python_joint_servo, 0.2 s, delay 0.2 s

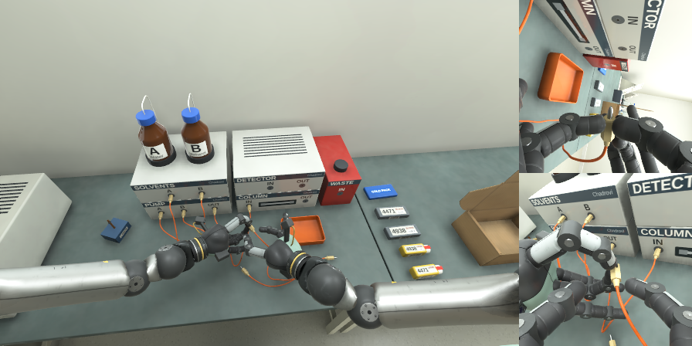R joints 32 50 -95 125 36 -32 142, 449 -29 189, 73 55 -40, 48 -83 -26, 36, tips 0 -28 145, 23 102 129, 0 26 146, -23 103 129. L joints 52 45 -109 105 24 -1 -128, 490 -14 165, 48 -84 -26, 13 -23 97, 5, tips 0 15 129, 23 -78 145, 0 -8 131, -23 -78 145. Torso joints 854. Base. Camera 132 -8 798, 66 -6 -75, -10 -100 0
right.servo_j([0.553, 0.877, -1.664, 2.184, 0.626, -0.563, 2.470])
right.gripper.move(0.036)
right.move_thumb(0.000, -0.028, 0.145)
right.move_index(0.023, 0.102, 0.129)
right.move_middle(0.000, 0.026, 0.146)
right.move_ring(-0.023, 0.103, 0.129)
left.servo_j([0.904, 0.794, -1.906, 1.829, 0.417, -0.010, -2.226])
left.gripper.move(0.005)
left.move_thumb(0.000, 0.015, 0.129)
left.move_index(0.023, -0.078, 0.145)
left.move_middle(0.000, -0.008, 0.131)
left.move_ring(-0.023, -0.078, 0.145)
torso.move(0.854)
base.move(0.000, 0.000, 0.000)

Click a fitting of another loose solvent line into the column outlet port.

right.servo_j([0.568, 0.832, -1.645, 2.123, 0.607, -0.602, 2.454])
right.gripper.move(0.024)
right.move_thumb(0.000, -0.021, 0.145)
right.move_index(0.023, 0.102, 0.130)
right.move_middle(0.000, 0.019, 0.147)
left.gripper.move(0.000)
left.move_thumb(0.000, 0.010, 0.127)
left.move_middle(0.000, 0.002, 0.125)
